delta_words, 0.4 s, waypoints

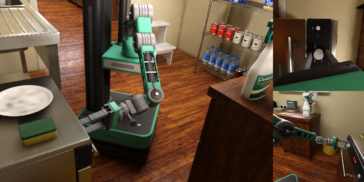R -155 551 654, -79 4 -62, 13 -97 -22, 54. Camera 1198, 4 50 86, 100 -8 0

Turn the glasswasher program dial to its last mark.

R right 25 up 2 away 21 tipaway 1 open 26
